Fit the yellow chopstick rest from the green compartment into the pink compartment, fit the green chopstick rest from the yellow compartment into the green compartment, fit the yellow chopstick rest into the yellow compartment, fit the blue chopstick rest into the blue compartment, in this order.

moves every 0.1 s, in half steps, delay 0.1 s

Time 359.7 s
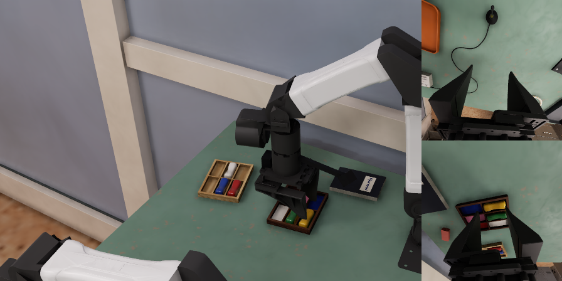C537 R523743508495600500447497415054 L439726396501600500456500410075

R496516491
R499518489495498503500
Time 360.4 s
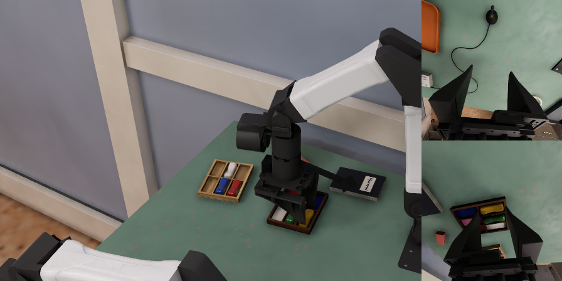C537 R522745507493600498447495415054 L439726396501600500456500410075

R501512498
R501516496
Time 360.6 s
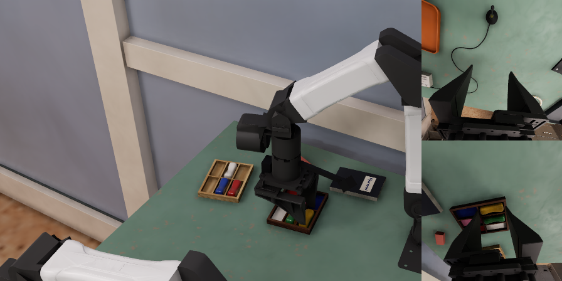C537 R522746507493600498448494415054 L439726396501600500456500410075

R499516498
R501514498
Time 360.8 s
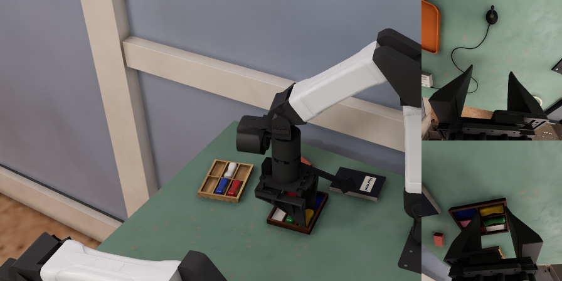C537 R522747507493600498448494414054 L439726396501600500456500410075

R499508498500498500500
hold
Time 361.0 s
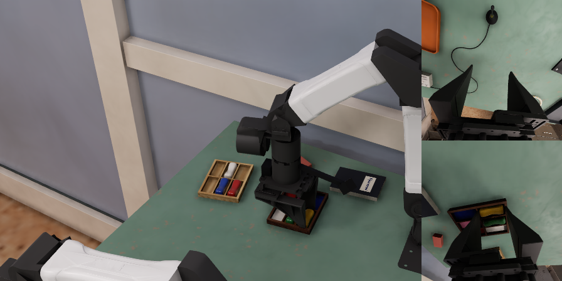C537 R522748507493600498449495414054 L439726396501600500456500410075

hold
R501506498500498500490
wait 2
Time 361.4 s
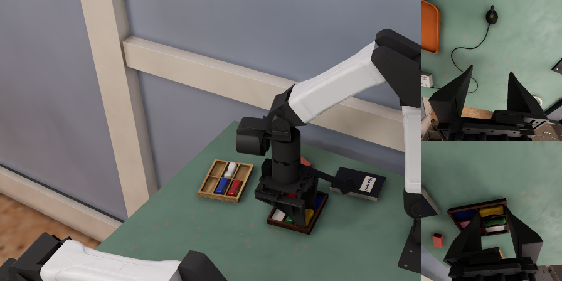C537 R522747507493600498449495414049 L439726396501600500456500410075

hold
R499502498498500499494
R497494497
R496478499500500500500
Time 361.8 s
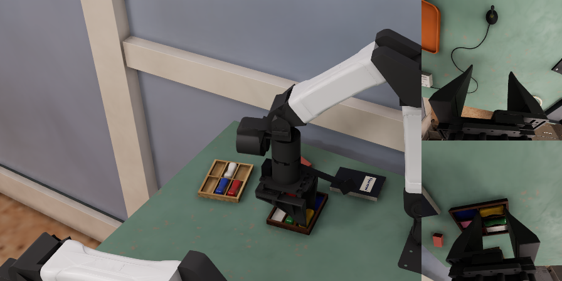C537 R522747507493600498449495414049 L439726396501600500456500410075

R494458507
R495452519
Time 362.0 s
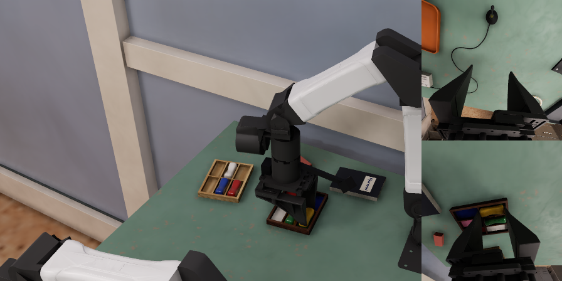C537 R522746507494600498448495414049 L439726396501600500456500410075

R496458540
R498472557
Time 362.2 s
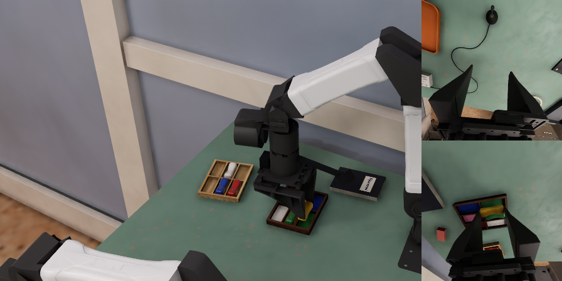C537 R522742508494600498449495414049 L439726396501600500456500410075

R498486562
R498502557
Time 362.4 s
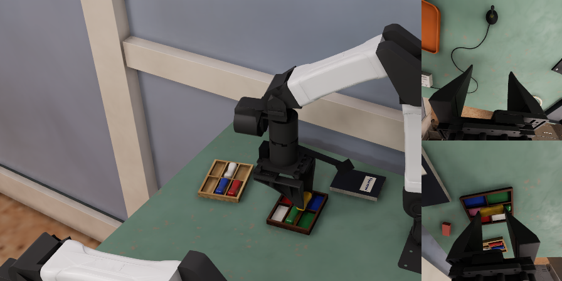C537 R521740514493600498449495414049 L439726396501600500456500410075

R500516549
R500522539
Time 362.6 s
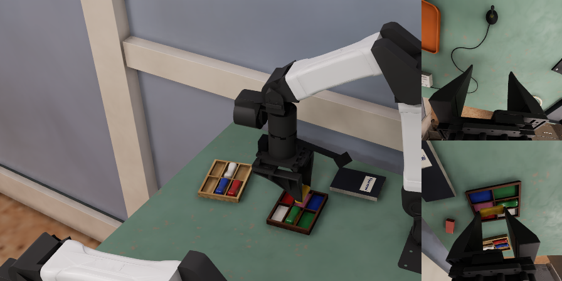C537 R521740519493600498449495414049 L439726396501600500456500410075

R499522527
R496516515
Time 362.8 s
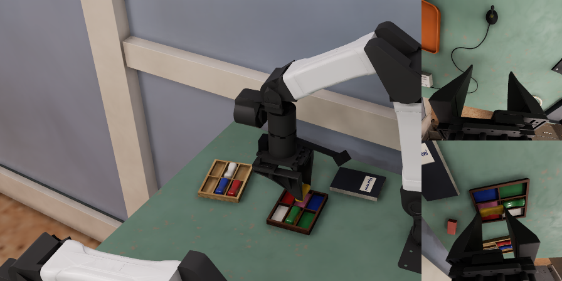C537 R522742522494600498449495414049 L439726396501600500456500410075

hold
hold
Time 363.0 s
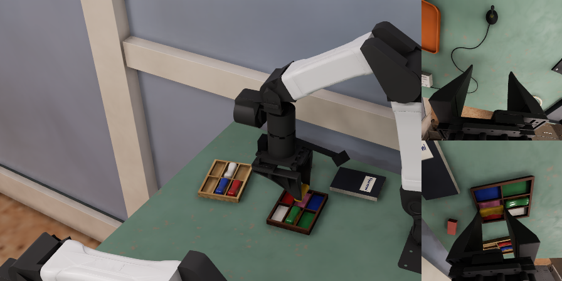C537 R521743523493600499449495414049 L439726396501600500456500410075

hold
R503510503501502498500
R505516505502504499500
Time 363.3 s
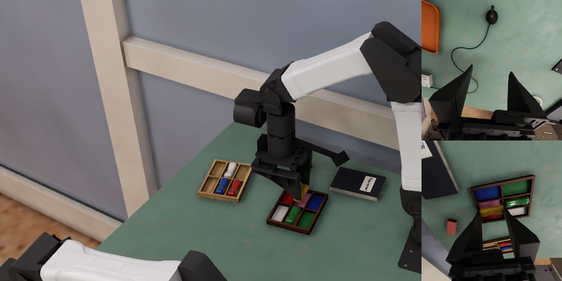C537 R521743523493600499449495414049 L439726396501600500456500410075

R505522505502504499500
R503524503
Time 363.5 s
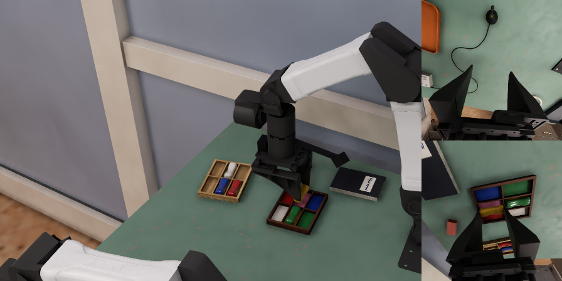C537 R521744524493600499448496415049 L439726396501600500456500410075

R501524502
R501520502
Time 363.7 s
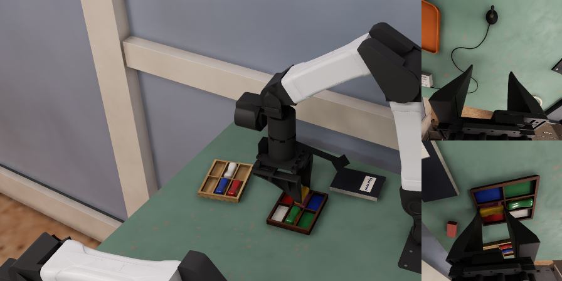C537 R521746524493600500447496415049 L439726396501600500456500410075

R501514502
hold
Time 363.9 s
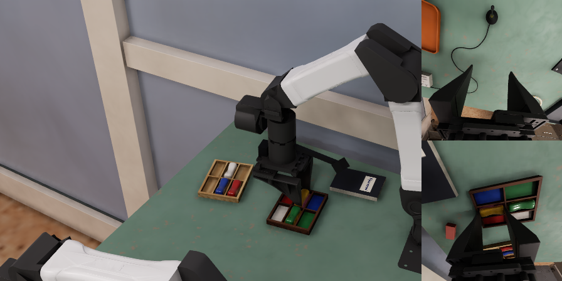C537 R521748524493600500447496415049 L439726396501600500456500410075

hold
R501504502500500500510
R499498502500500500504
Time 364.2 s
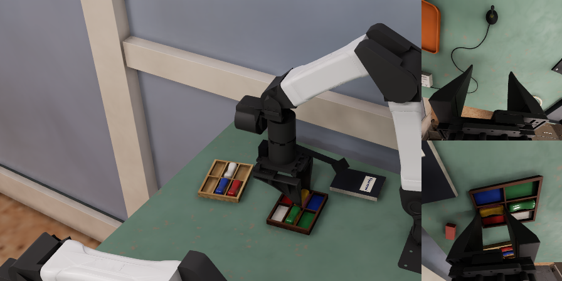C537 R521748524493600500447496415049 L439726396501600500456500410075

R498492501
R498486501
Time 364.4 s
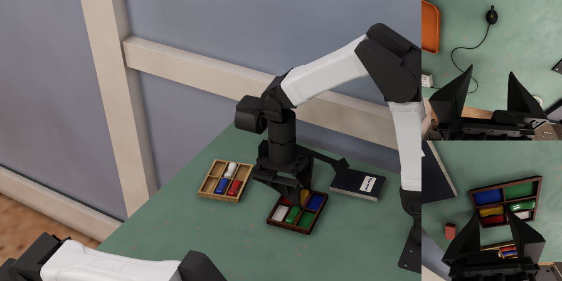C537 R521748524493600499448496415053 L439726396501600500456500410075

R492474492
R486464476
